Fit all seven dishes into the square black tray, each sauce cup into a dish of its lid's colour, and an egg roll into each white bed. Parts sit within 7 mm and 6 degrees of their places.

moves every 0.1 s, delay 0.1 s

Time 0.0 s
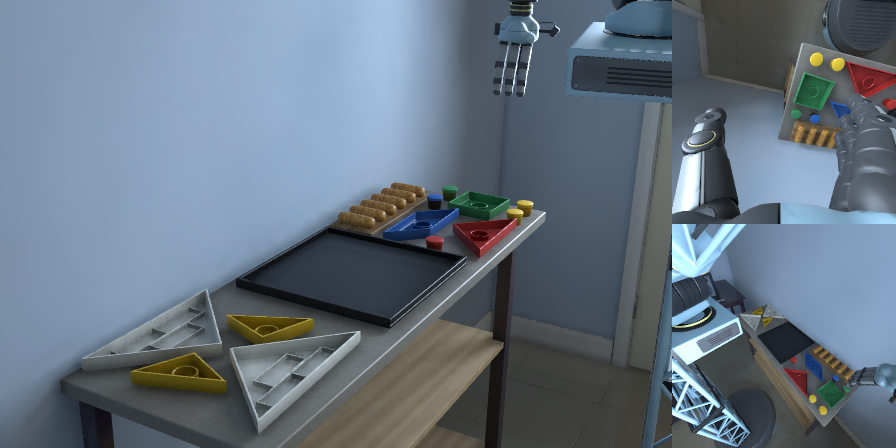C520 R623616842500600500463500407152t500408676i530590678m500590678r470590678e647461768

hold
R497499497t500503500i500497500m500497500r500497500
R493498491t500507500i500493500m500493500r500493500
R486497481t500510500i500490500m500490500r500490500
R479496470500499500500t500510499i500490499m500490499r500490499
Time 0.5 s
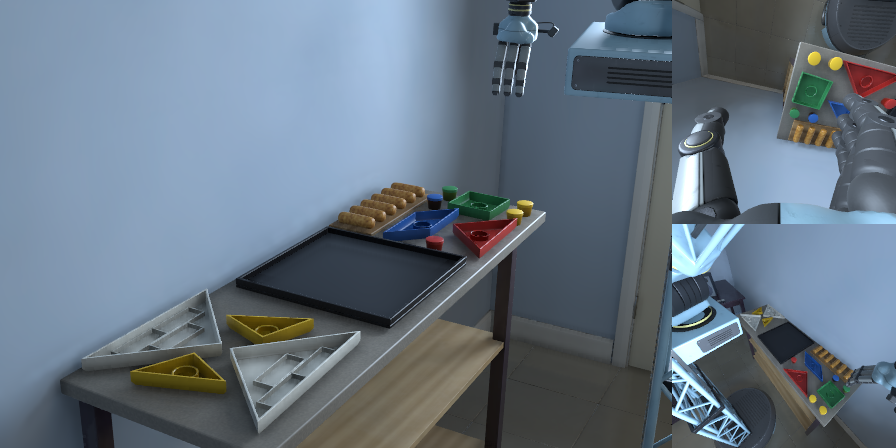C520 R620615838500600500463500407145t500414677i530583679m500583679r470583679e645458767

R471495460t500509499i500490499m500490499r500490499
R466494453500499500500t500508500i500490500m500490500r500490500
R463494449t500507500i500489500m500489500r500489500
R462494448499499500500t500507500i500489500m500489500r500489500
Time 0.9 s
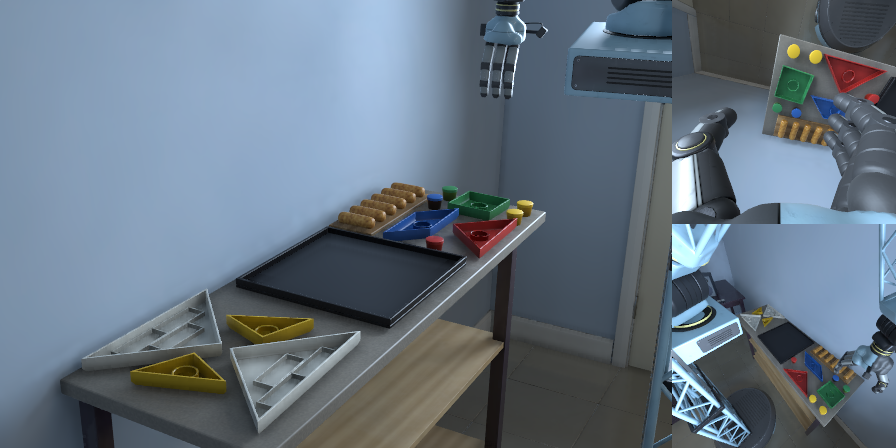C520 R606613819500600501464501407122t500424676i530570678m500570678r470570678e636449759

R463494449499499500500t500507500i500488500m500488500r500488500
R463494449499499500500t500507499i500489500m500489500r500489500
R463494449499499500500t500508499i500489500m500489500r500489500
R463494448499498500500t500509500i500489500m500489500r500489500
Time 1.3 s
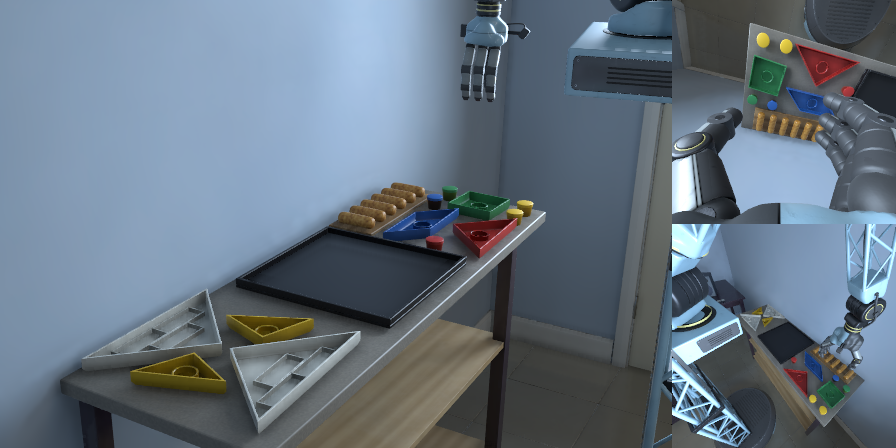C520 R591610797500600501466501406101t500432676i530556678m500556678r470556678e624441749

R463494449t500510500i500488500m500488500r500488500
R463495449t500510500i500488500m500488500r500488500e468487474
R463495449499499500500t500511500i500488500m500488500r500488500
R462495449t500510500i500488500m500488500r500488500
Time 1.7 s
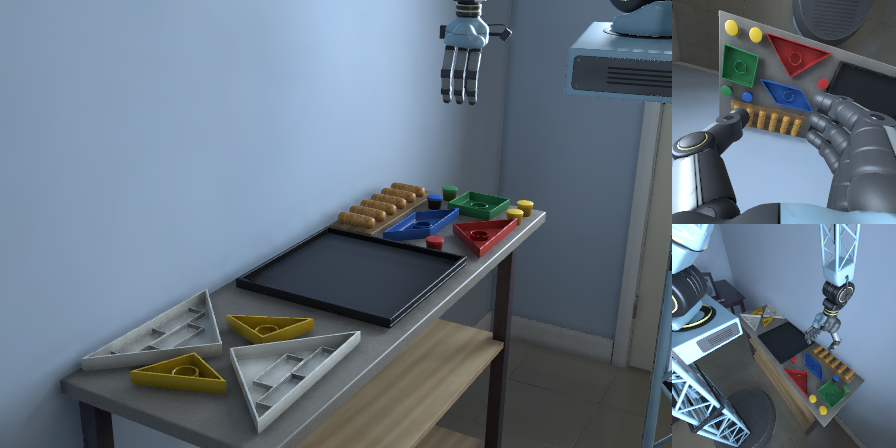C520 R575608774500600501467500406076t500443676i530543678m500543678r470543678e610435737

R463495449500499500500t500510500i500488500m500488500r500488500
R463495449500498500500t500511500i500488500m500488500r500488500
R463496448t500511500i500488500m500488500r500488500
R463496449499499500500t500512500i500488500m500488500r500488500
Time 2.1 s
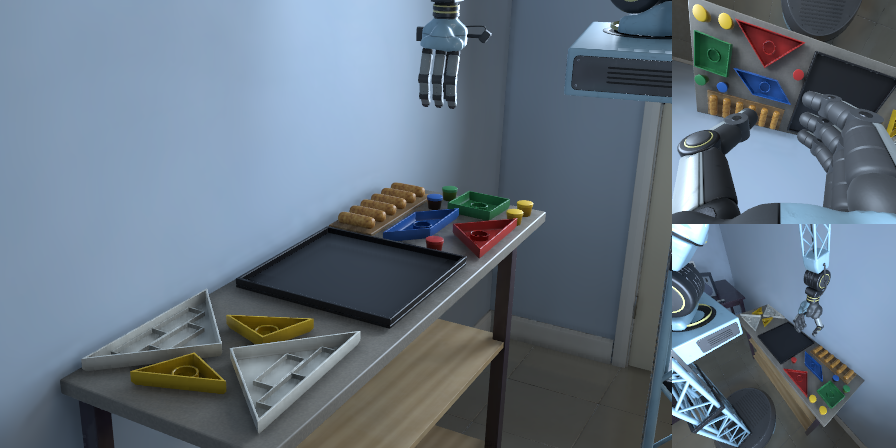C520 R559606752500600501469501405051t500455676i530529678m500529678r470529678e598432724

R463496449499499500500t500512500i500489500m500489500r500489500
R463497449t500512500i500495500m500495500r500495500
R463497449499499500500t500512500i500496500m500496500r500496500
R462497449500498500500t500513500
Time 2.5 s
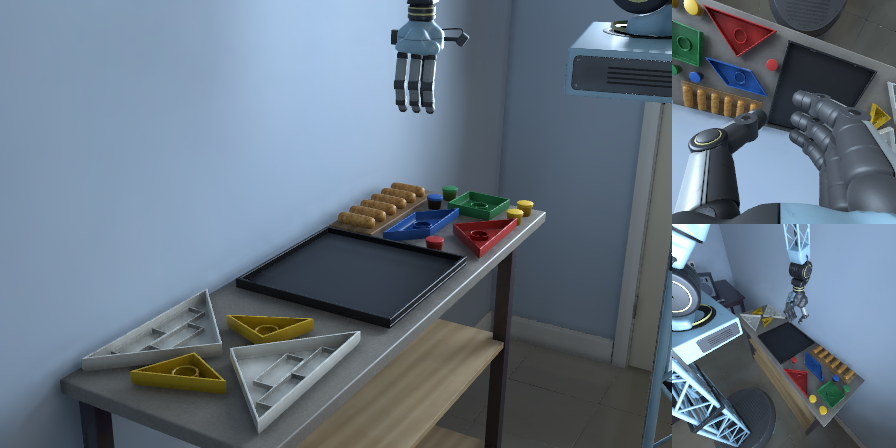C520 R543605730500600500470500405028t500468676i530519678m500519678r470519678e587431711

R463497449t500509500i500499500m500499500r500499500
R463498449t500507498i500496499m500496499r500496499e478502468
R463498449499499500500t500501500i500499500m500499500r500499500e479503469
R462498449t500503500i500501500m500501500r500501500
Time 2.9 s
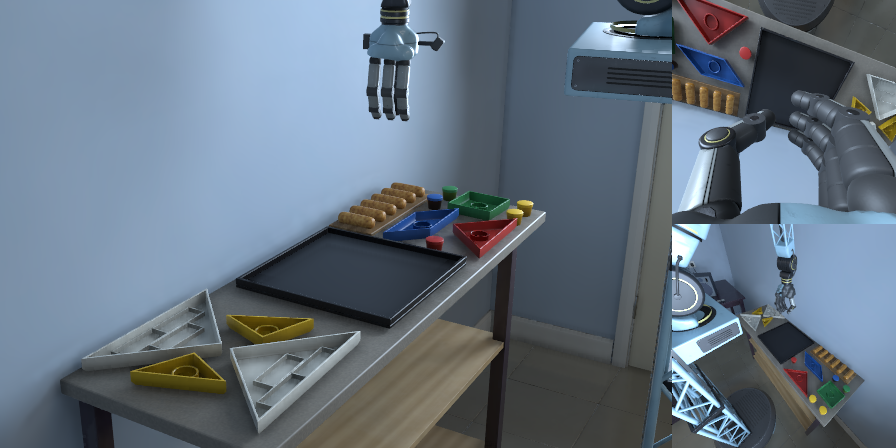C520 R527604708500600501472501404016t500477675i530517678m500517678r470517678e578431697

R463499449499499501500t500506498i500498499m500498499r500498499
R463499449500498501500t500514495i500493498m500493498r500493498
R463499449t500501500i500501500m500501500r500501500
R462499448t500502500i500499500m500499500r500499500
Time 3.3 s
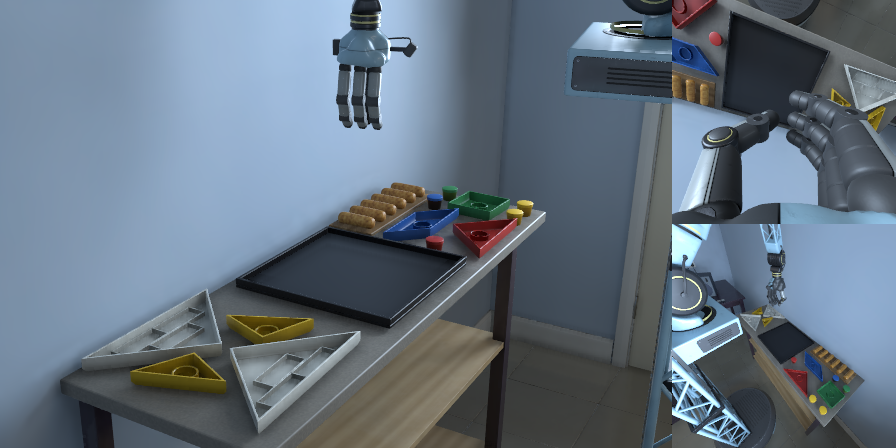C520 R512603685500600501474501404005t500485673i530513677m500513677r470513677e569434684

R463500449499499500500t500495503i500505501m500505501r500505501
R463499449i500503501m500503501r500503501
R463500449500499501500
R463500449500499501500e481514469
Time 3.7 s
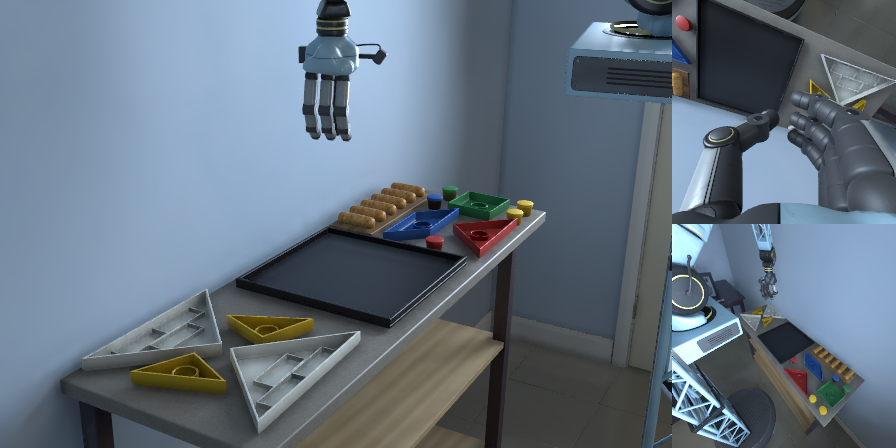C520 R496603663500600500475500403013t500481676i530518678m500518678r470518678e561439672

R463501449
R462501449500499501500
R463501449500498501500
R463501449
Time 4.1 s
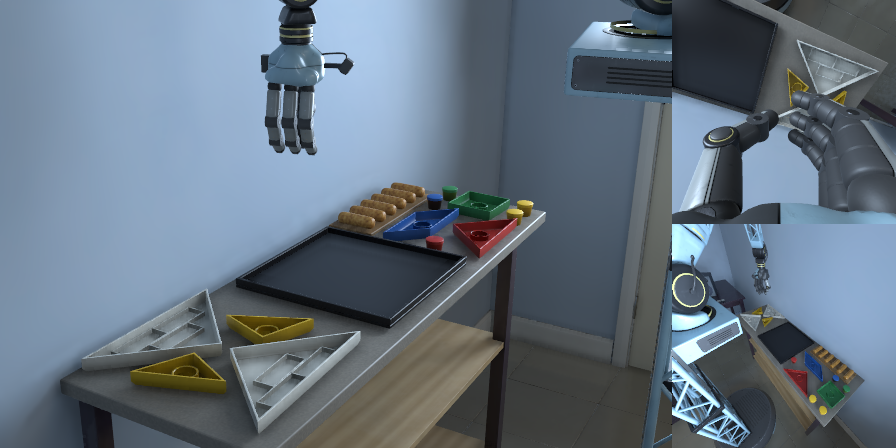C520 R480603640500600500476501403014t500480676i530518678m500518678r470518678e553447659

R463501449499499500500
R463501449499499500500
R463501450500499501500
R463501449500499501500
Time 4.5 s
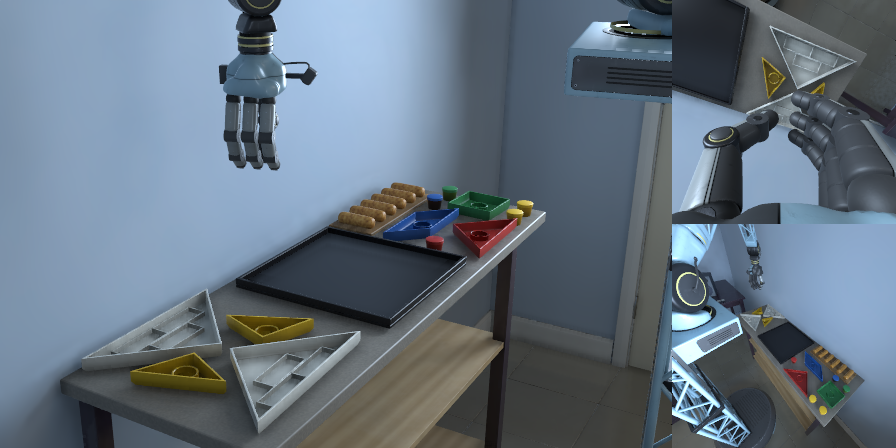C520 R464604618501600500478500403014t500480676i530518678m500518678r470518678e545458648

R463502449500498501500
R462502449
R465502453e487536470
R470502458499499501500
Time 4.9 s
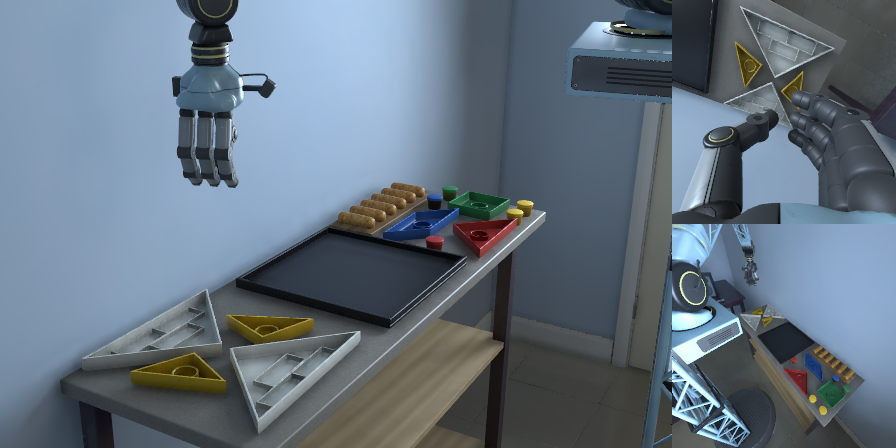C520 R449604596501600500479501402014t500480676i530518678m500518678r470518678e538474636

R478501468
R485500481
R492500491
R498500497
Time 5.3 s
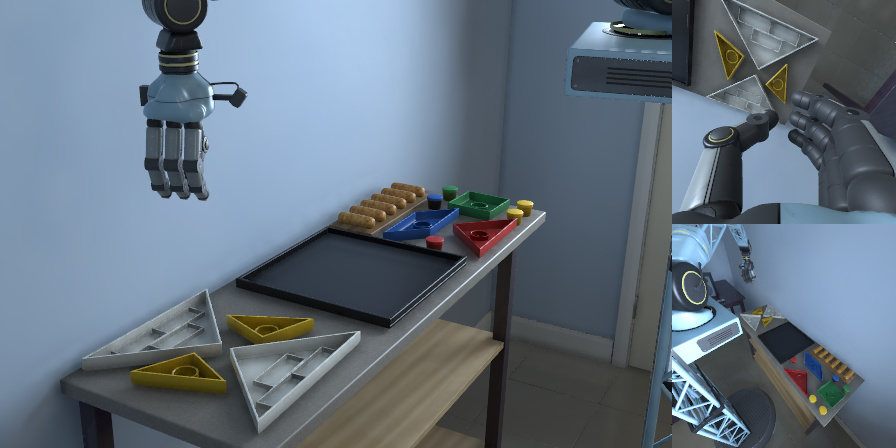C520 R442605586501600500480500402014t500480676i530518678m500518678r470518678e535484630

R500500499500500501500
hold
hold
R500500501
R500503501e500503500
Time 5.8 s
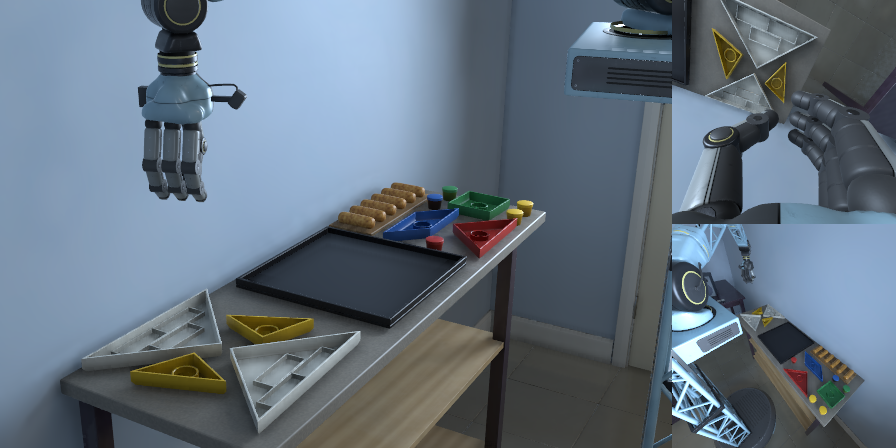C520 R441605586500600500480500402014t500480676i530518678m500518678r470518678e535484629

R500508501e500508500
R501513500e500513500
R500516500e501517500
R500519500e500520500
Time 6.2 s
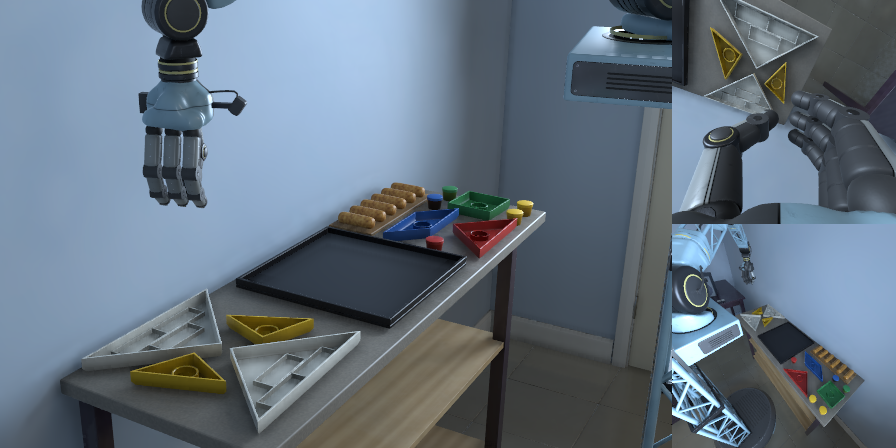C520 R442609586500600500480500402014t500480676i530518678m500518678r470518678e535489629

R500523500e499522500
R500524500e499522500
R500523501e500521500
R501520501e500520500
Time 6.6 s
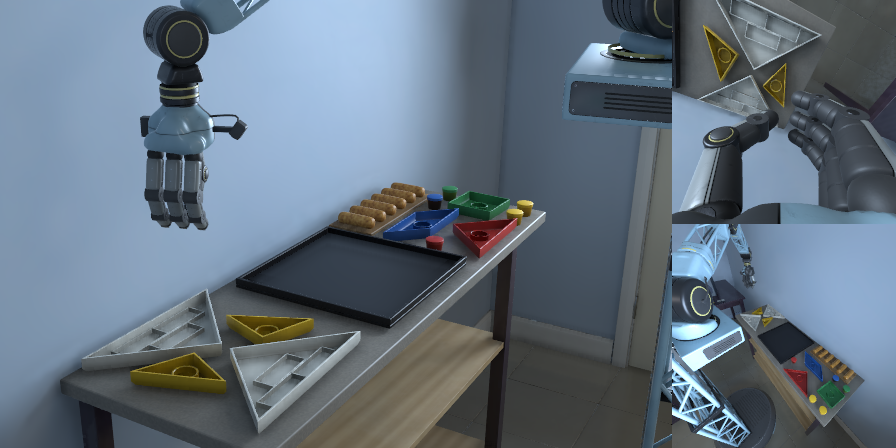C520 R441619586500600500480500402014t500480676i530518678m500518678r470518678e535499629

R501520500e500520500
R500518500e500519500
R500519500e500519500
R500519501e500519500
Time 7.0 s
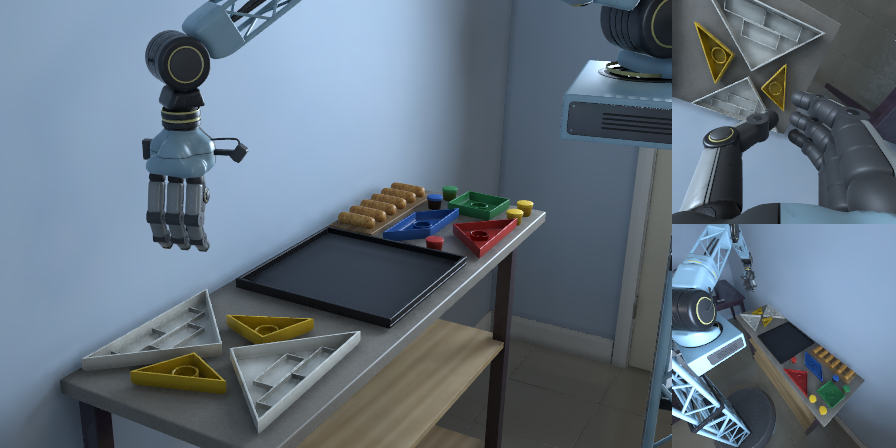C520 R441628586500600500480500402014t500480676i530518678m500518678r470518678e535507629

R501519501e500519500
R500518500e501519500
R500520500e500521500
R500520500e500521500
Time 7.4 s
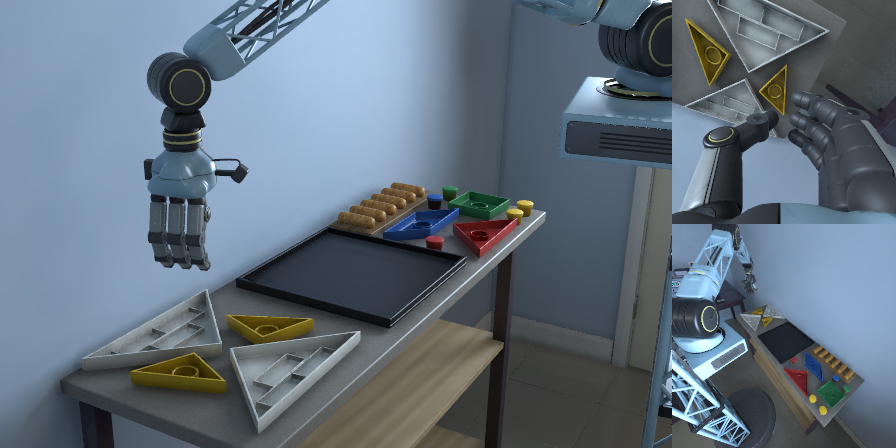C520 R441636586500600500480500402014t500480676i530518678m500518678r470518678e535516629

R501520500e500520500
R501519500e500519500
R500519501e500519500
R500519501e500519500
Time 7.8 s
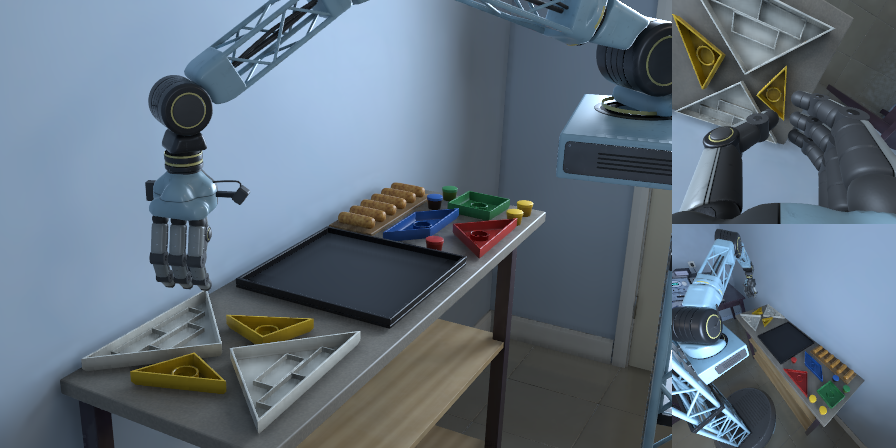C520 R442645586500600500480500402014t500480676i530518678m500518678r470518678e535524629

R500519500e500519500
R500518500e500519500
R500518500e500519500
R500519500e500519500
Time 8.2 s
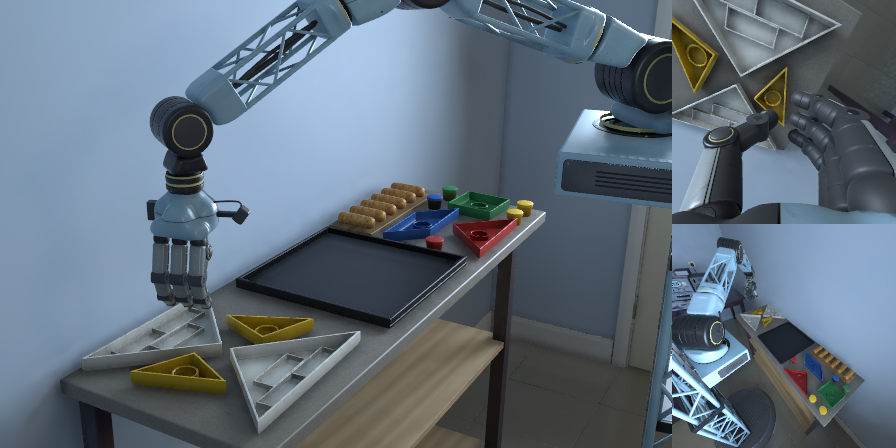C520 R441653586500600500480500402014t500480676i530518678m500518678r470518678e535532629

R500519500e500519500
R501518501e500518501
R501518501e501518501
R500519500e500520500
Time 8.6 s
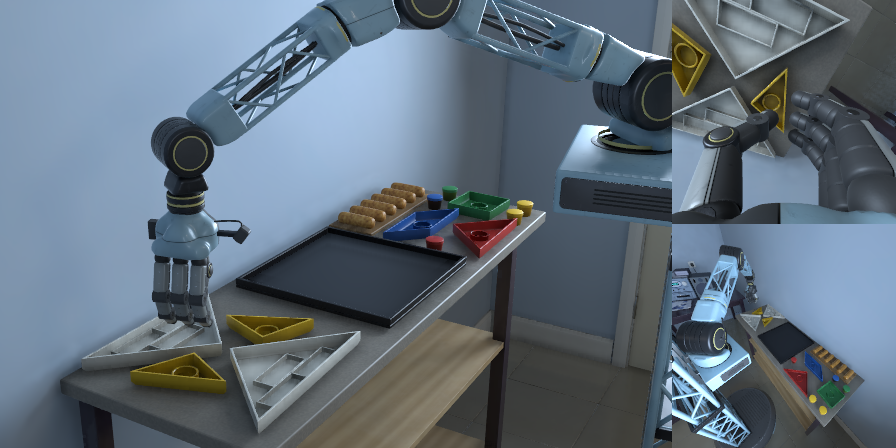C520 R442661586500600500480500402014t500480676i530518678m500518678r470518678e535540629

R500519500e500520500
R500520500e500520500
R500520501e500520500
R500519501e500520500
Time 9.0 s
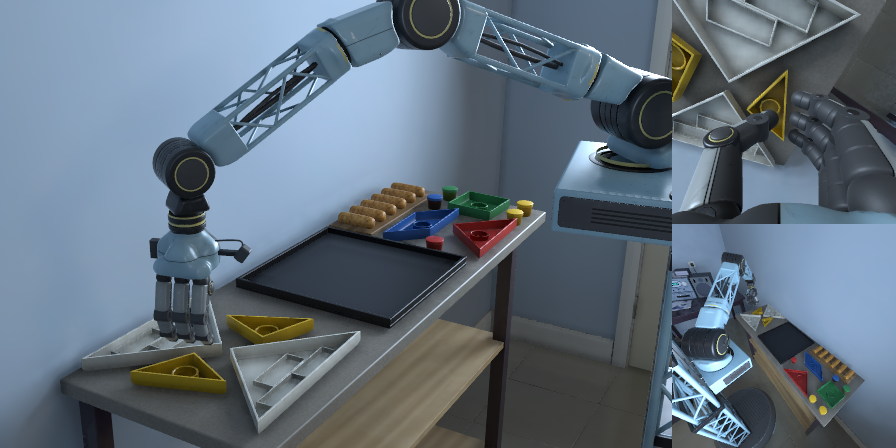C520 R442670586500600500480500402014t500480676i530518678m500518678r470518678e535549629

R500518500e501519500
R501516500e501518500
R500512500e501515500
R500508500e501510500
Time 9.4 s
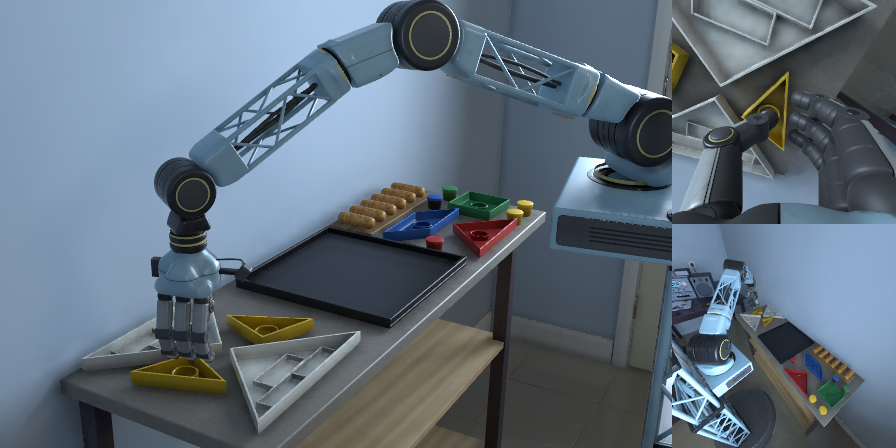C520 R442677586500600500480500402014t500480676i530518678m500518678r470518678e535557629

hold
hold
hold
hold
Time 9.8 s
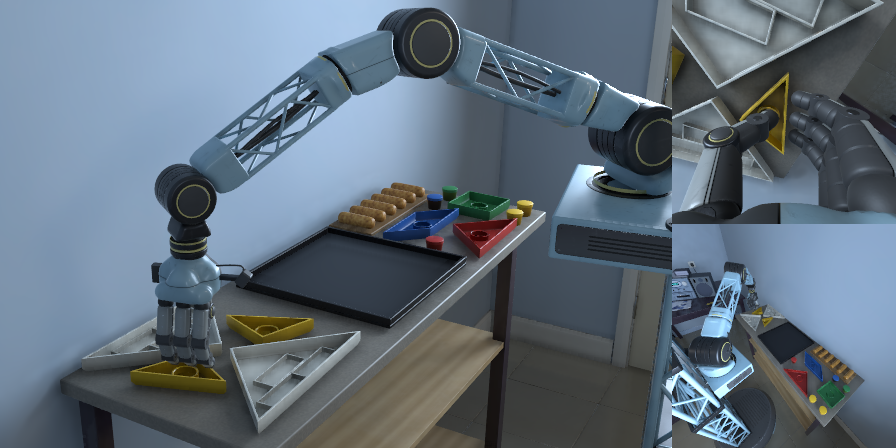C520 R441679586500600500480500402014t500480676i530518678m500518678r470518678e535557629

hold
R501504499
R501508499
R501516498
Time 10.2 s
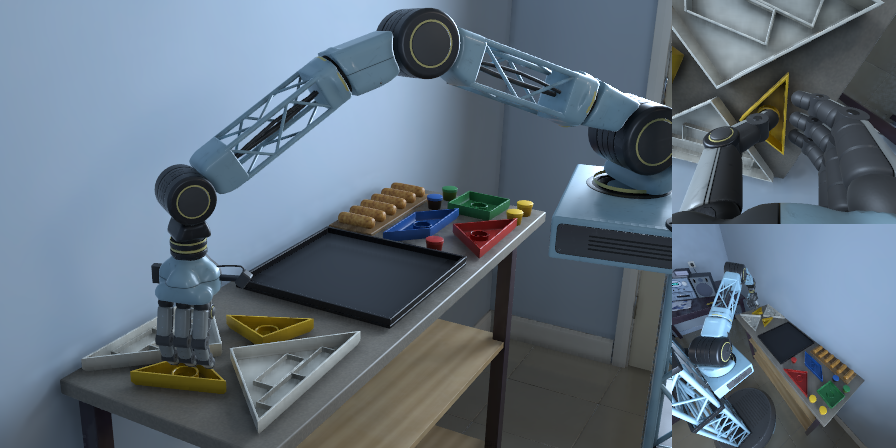C520 R442680586500600500480500402014t500480676i530518678m500518678r470518678e535558629

R500520498
R501522498
R501520499
R500513500
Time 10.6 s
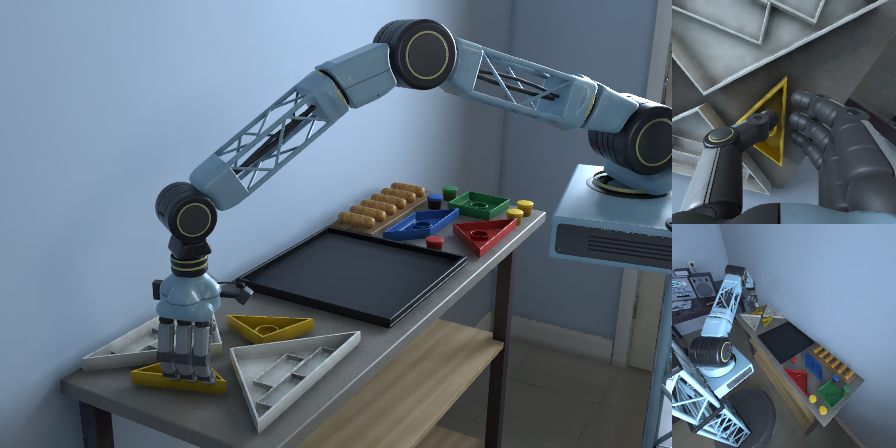C520 R442688585500600500480500402014t500480676i530518678m500518678r470518678e533564628

R500507500
hold
R501501500
hold
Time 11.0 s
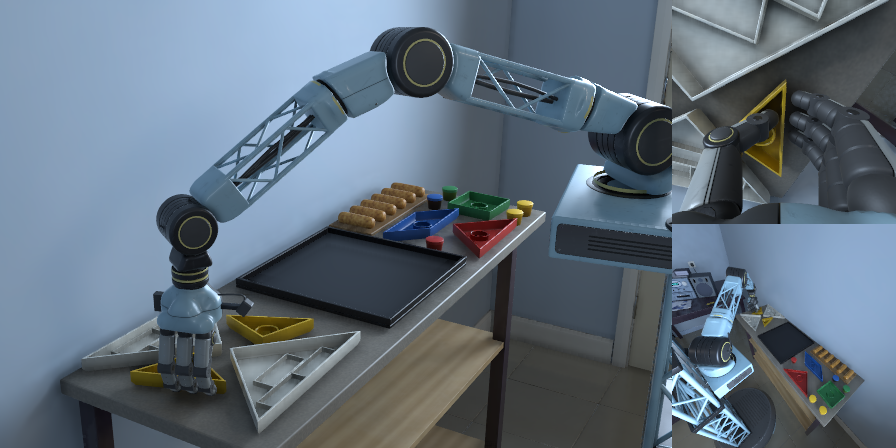C520 R442691585500600500480500402014t500480676i530518678m500518678r470518678e533565628

hold
Rt500502500i500498500m500498500r500498500
Rt500505500i500495500m500495500r500495500
hold
Rt500505500i500495500m500495500r500495500
Rt500505500i500495500m500495500r500495500
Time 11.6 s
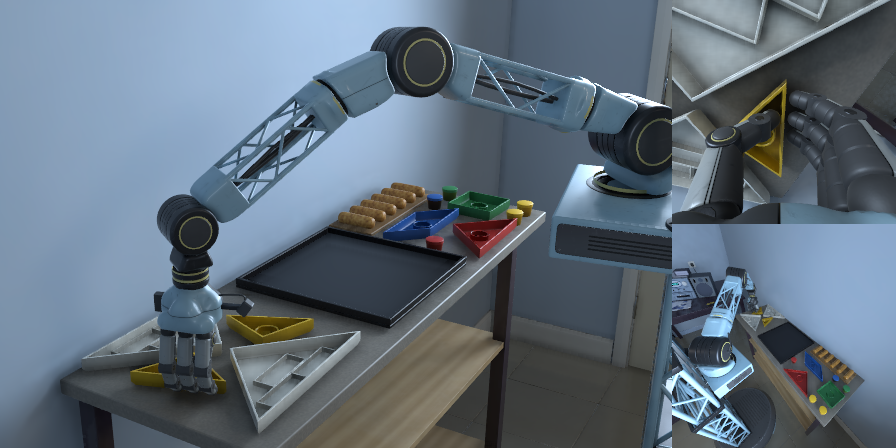C520 R442691585500600500480500402006t500484676i530514678m500514678r470514678e533565628

Rt500505500i500495500m500495500r500495500
R500499500t500502500i500495500m500495500r500495500
R500496501t500509496i500495498m500495498r500495498
R500491501t500519490i500491495m500491495r500491495
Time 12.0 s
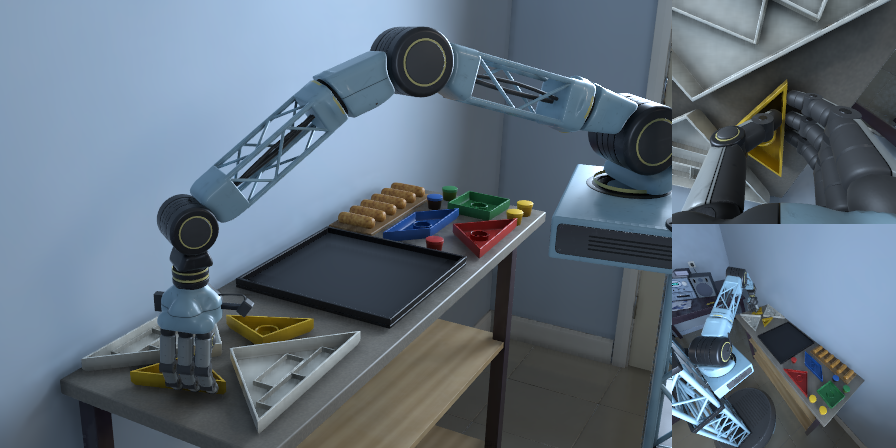C520 R442691585500600500480500402001t500486677i530510679m500510679r470510679e533565628

R500482501t500527484i500487493m500487493r500487493
R501475501t500526485i500488494
R503471507500503500500i500487494m500487494r500486494
R506471516500507500500t500525487
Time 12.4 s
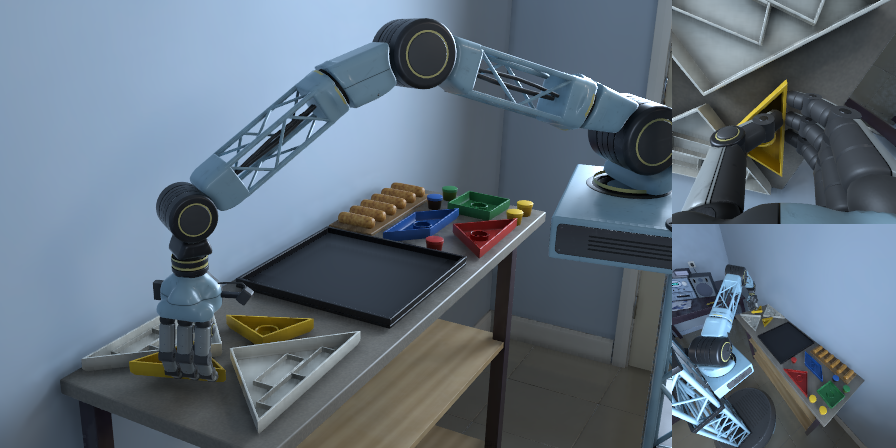C520 R442683585500600500480500402000t500488675i530509677m500510678r470510678e535558629

R511477530500513500500
R516484542500518500500
R520490551500522500500
R523493556500525499500
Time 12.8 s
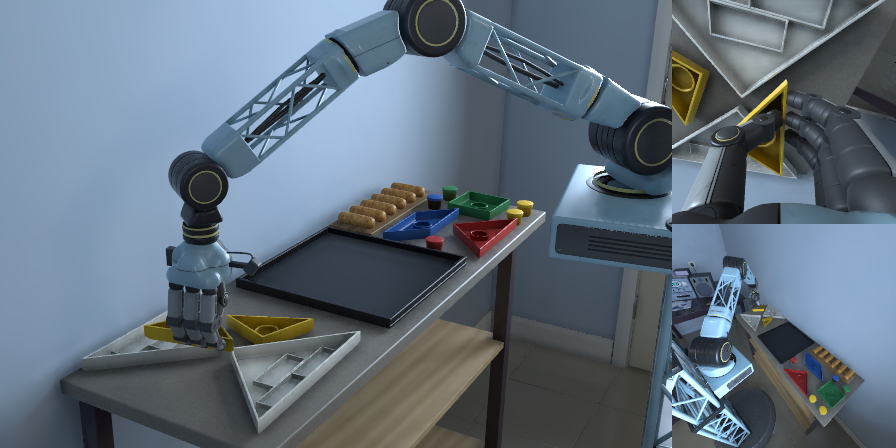C520 R447674599499600500459499409000t500488675i530509677m500510678r470510678e540543637

R524496559500526499500
R523497560500526499500
R523497559501525499500
R523497560501525499500e514479515
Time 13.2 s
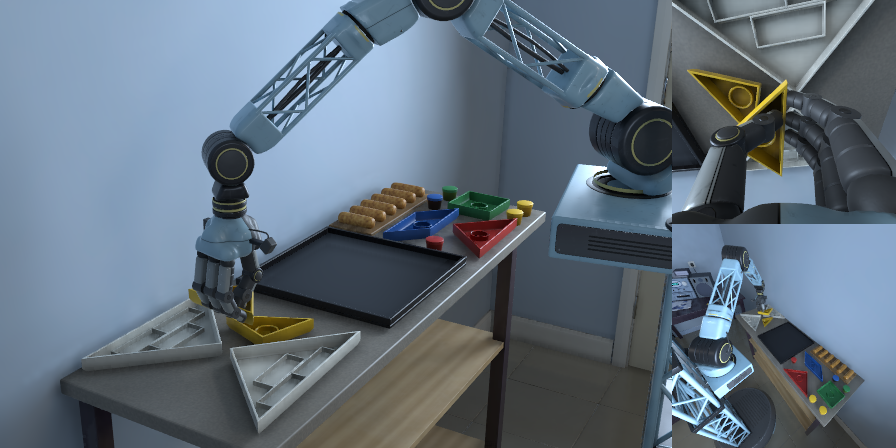C520 R457673625500600499428499431000t500488675i530509677m500510678r470510678e546531647

R524498559500526500500
R524499559500526500500
R523499559501526499500
R523500558501526499500
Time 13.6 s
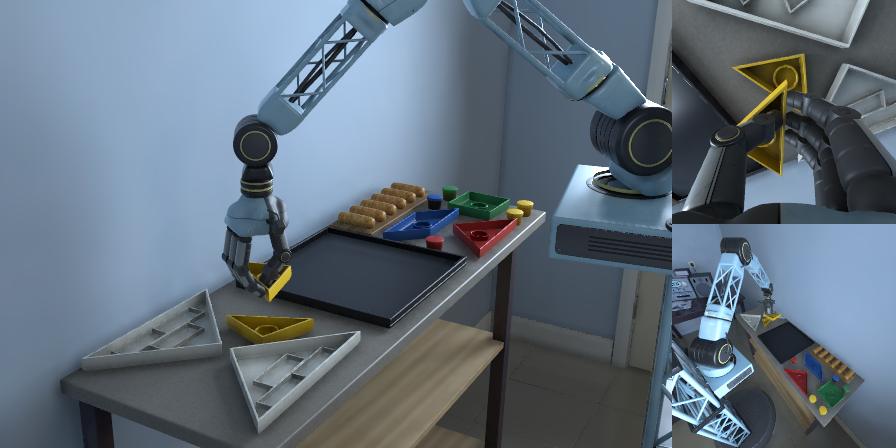C520 R467673650499600499407499463000t500488675i530509677m500510678r470510678e551523655

R523502558501525499500
R523502560500525499500
R523503559500526499500
R523504559501526500500
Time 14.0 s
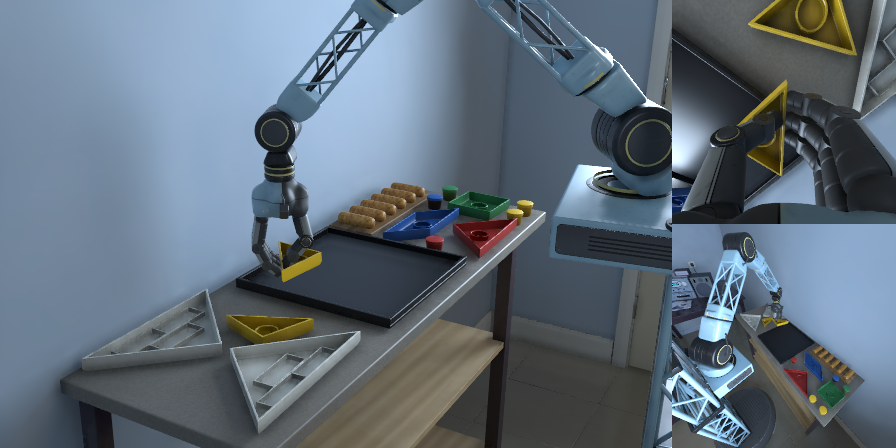C520 R476673676500600499400500501000t500488675i530509677m500510678r470510678e554520664

R524504558501525500500
R523504557501524499500e501499518
R520505550500522499500e499502515
R516506540500518500500
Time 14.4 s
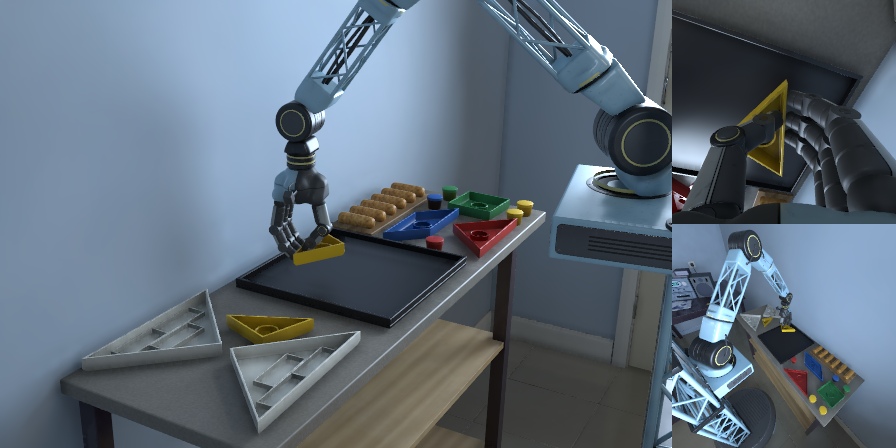C520 R485676701500600500407500538000t500488675i530509677m500510678r470510678e555519672

R511505527501512500500
R506504516501506500500
R502502506501503500500
hold
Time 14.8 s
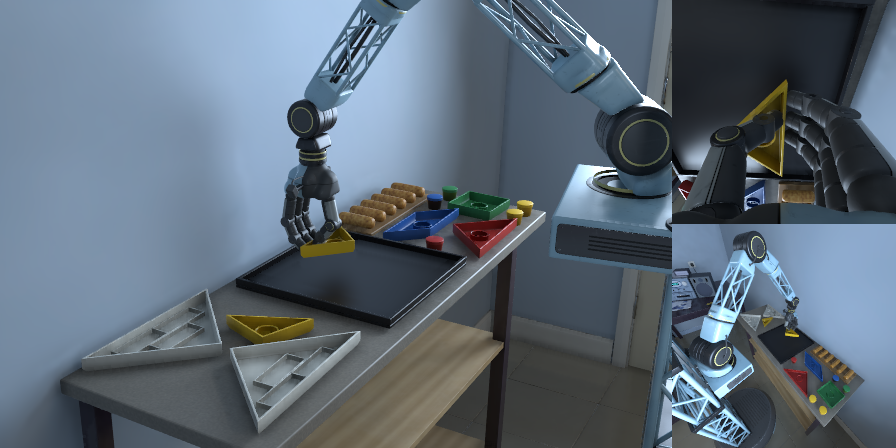C520 R489678711500600500414500552000t500488675i530509677m500510678r470510678e554520675

hold
R500500500
R500501500
R500504500501500501500
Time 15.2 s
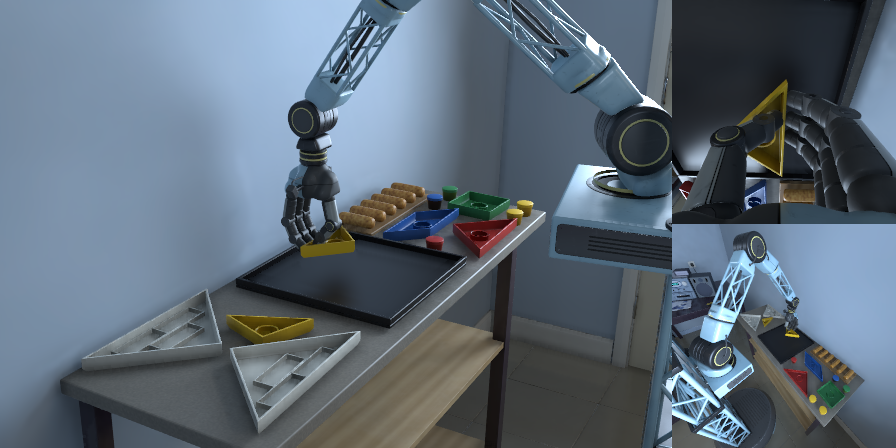C520 R489678711500600500415500552000t500488675i530509677m500510678r470510678e554520675

R500508500503500503500
R501514499503499504500
R501519499503499504500
R501519500
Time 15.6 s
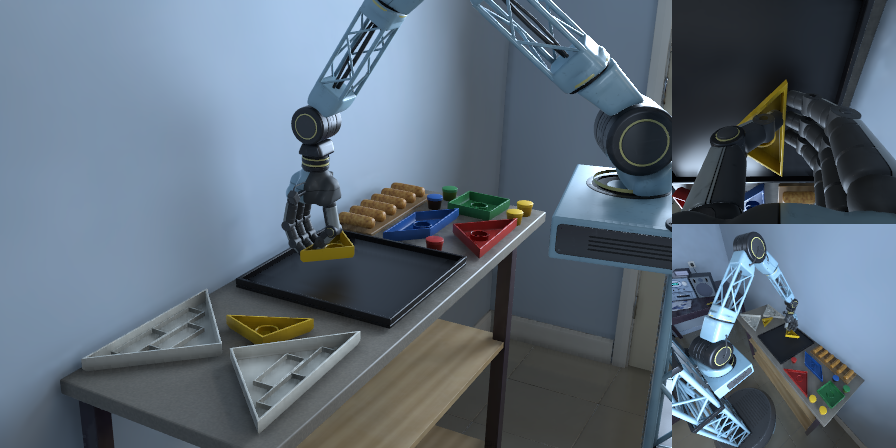C520 R489683711495600503415494552000t500488675i530509677m500510678r470510678e553522675

R501516500
R500510500
R500506501
hold
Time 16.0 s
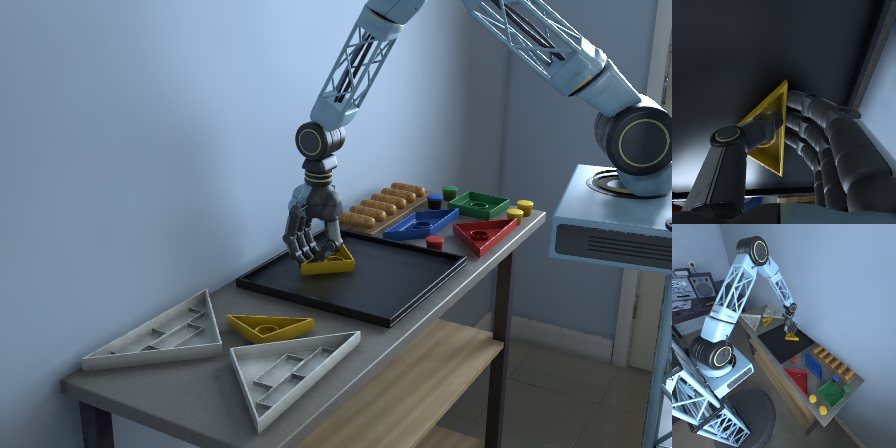C520 R489689711494600505415493551000t500488675i530509677m500510678r470510678e550525676

R501500500i500487495m500486494r500485493
hold
hold
R500500500t500519491i500490496m500490496r500489495
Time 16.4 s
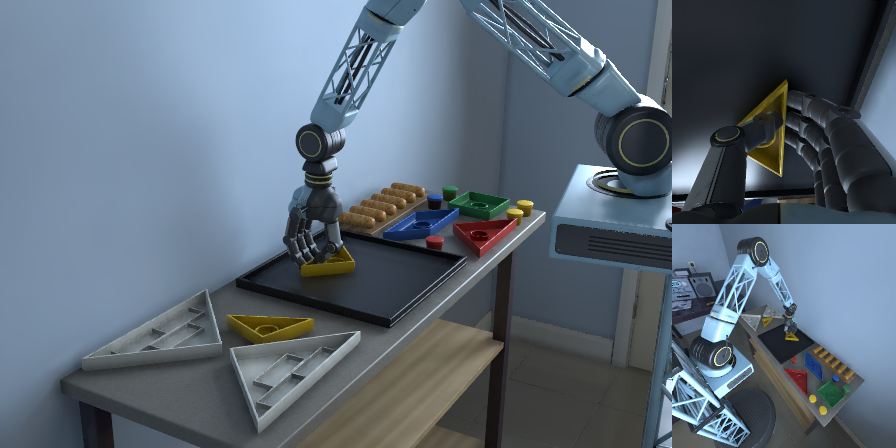C520 R490689711494600505415492552000t500488675i530509678m500510678r470510678e550525676

Rt500507498i500497499m500496499r500496499
Rt500499500i500501500m500501500r500501500
hold
Rt500499499r500501499
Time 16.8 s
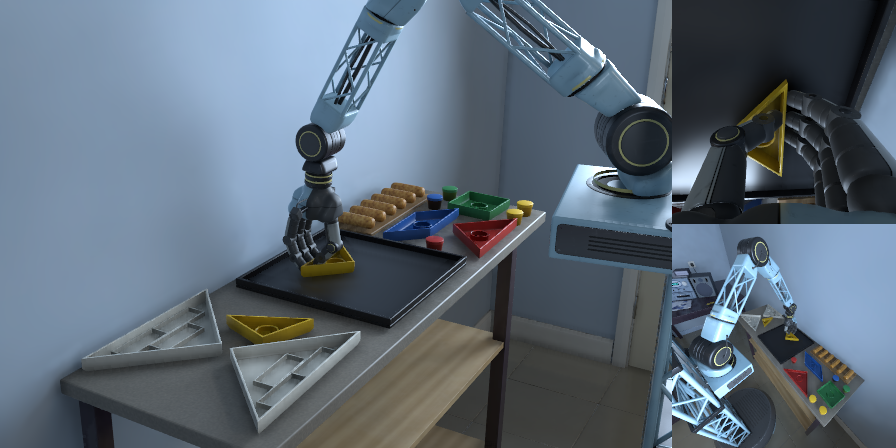C520 R489689711494600505415493552002t500486676i530511678m500511678r470512678e550525676

Ri500501499m500501499
Rt500498500i500503500m500503500r500503500
Rt500495500i500506500m500506500r500505500
Rt500494500m500505500
Rt500496500m500503500
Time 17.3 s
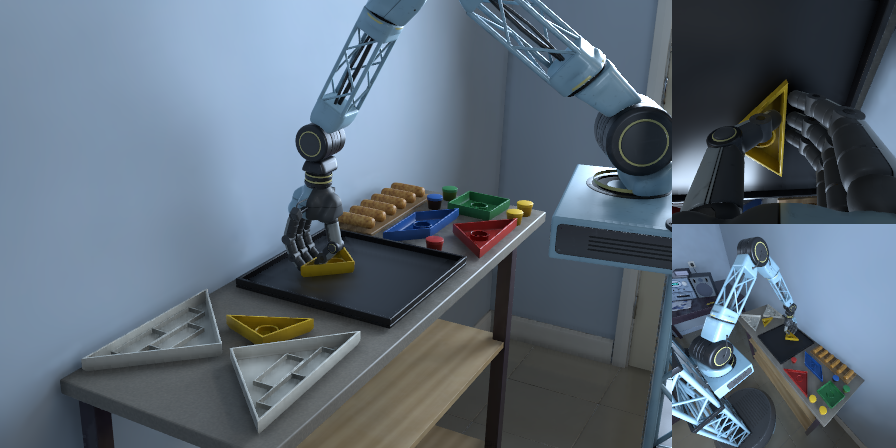C520 R489689711494600505415493552010t500482675i530516678m500516678r470515678e550525676

R500499500
R500496500
R500492500
R500484499
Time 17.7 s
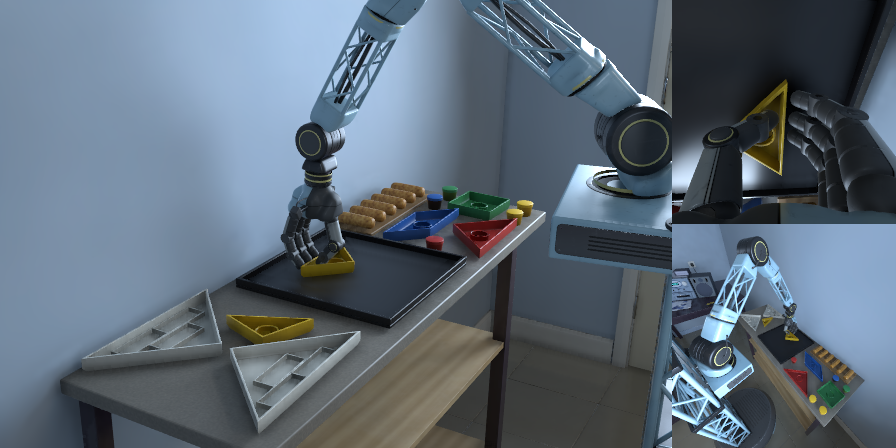C520 R489687711494600505415493552012t500481675i530517678m500517678r470517678e551524675

R498478497500498500500
R492476489500492500500
R486477479499485498500
R478482466499477497500
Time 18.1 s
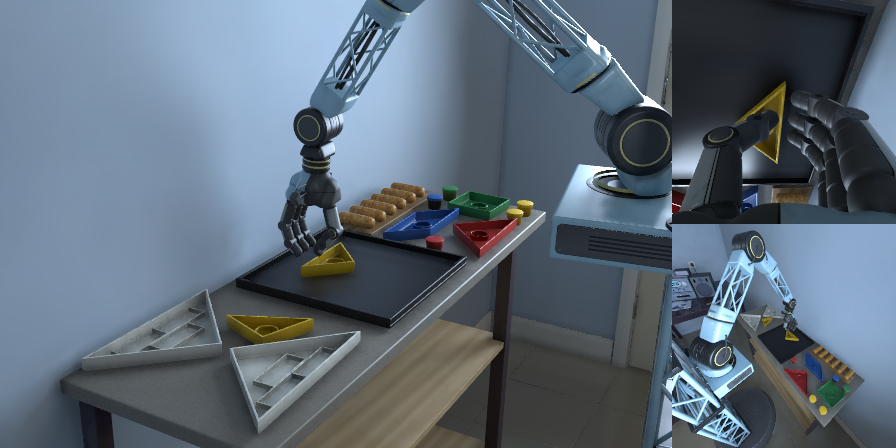C520 R486678706494600503409493541012t500481675i530517678m500517678r470517678e555519673

R472487456499470496500
R468491449499466495500
R465493446499464495500e487513485
R465494445500462495500e485516483
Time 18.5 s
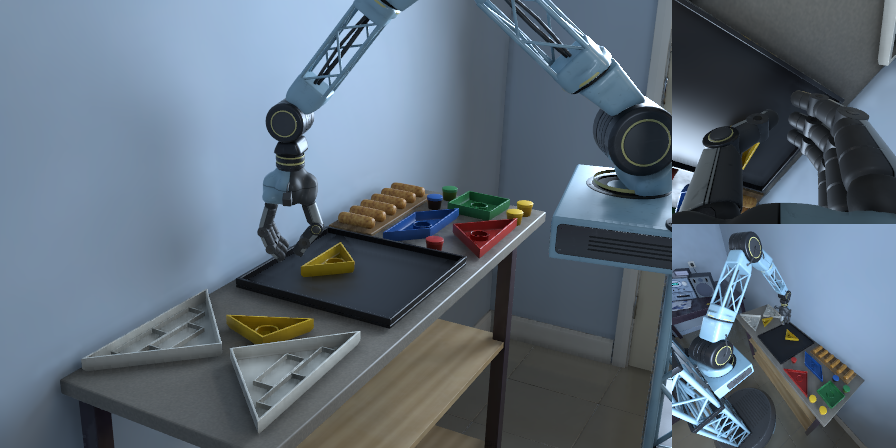C520 R474673685500600501400500494012t500481675i530517678m500517678r470517678e553521667

R465496444500462495500e483519483
R465498445501463496500
R465501445502463496500
R466502444503463496500
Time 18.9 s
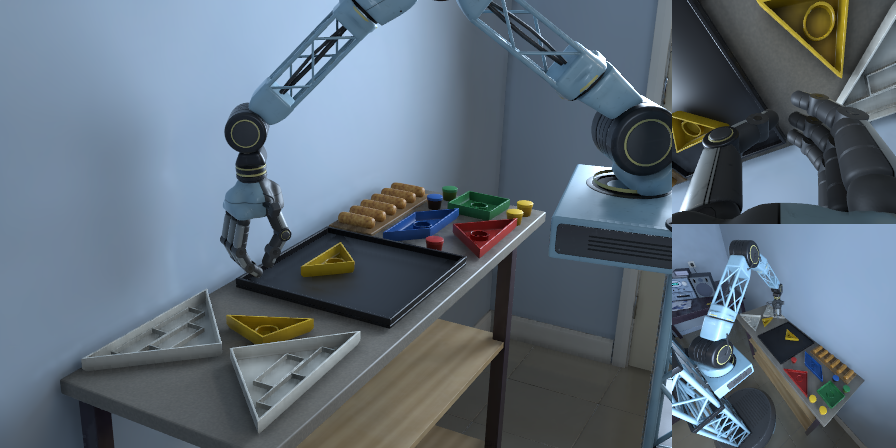C520 R459672661506600505420508441012t500481675i530517678m500517678r470517678e545531659

R465504444503463497500
R466506445503463498500
R467508445504463498500
R467509444504463499500
